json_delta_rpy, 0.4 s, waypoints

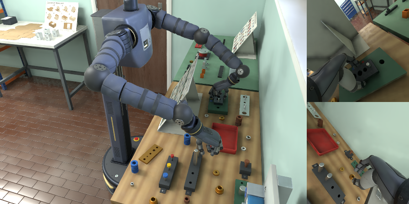R 529 -502 972, 0 0 -100, 94 33 0, 19, tips 15 30 125, 24 64 126, 6 64 125, -10 40 66, -21 39 60. L 525 94 840, -2 0 -100, 100 5 -2, 44, tips 15 -14 124, 24 -74 125, 6 -73 125, -10 -43 56, -22 -42 50. Base. Camera 563 -1204 1672, -27 78 -56, 95 30 -4

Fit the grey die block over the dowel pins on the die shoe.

{"right": {"position": {"x": -1.0, "y": 0.2, "z": 0.7}, "rotation": {"roll": 0.0, "pitch": -0.1, "yaw": 0.0}, "thumb": {"thumb_x": 0.0, "thumb_y": -0.5, "thumb_z": 0.0}, "index": {"index_x": 0.0, "index_y": -0.1, "index_z": 0.0}, "middle": {"middle_x": 0.0, "middle_y": 0.9, "middle_z": 0.0}, "ring": {"ring_x": -0.1, "ring_y": 0.0, "ring_z": -0.7}, "little": {"little_x": 0.2, "little_y": 0.0, "little_z": 0.0}}, "left": {"position": {"x": -0.4, "y": 0.3, "z": 1.7}, "rotation": {"roll": 0.1, "pitch": -0.2, "yaw": 0.0}, "grip": 0.54, "thumb": {"thumb_x": 0.0, "thumb_y": 4.2, "thumb_z": 0.0}, "index": {"index_x": -0.2, "index_y": -5.2, "index_z": -0.1}, "middle": {"middle_x": 0.2, "middle_y": -4.8, "middle_z": 0.0}, "ring": {"ring_x": -0.1, "ring_y": -0.2, "ring_z": -0.1}, "little": {"little_x": 0.4, "little_y": 0.0, "little_z": -0.1}}}
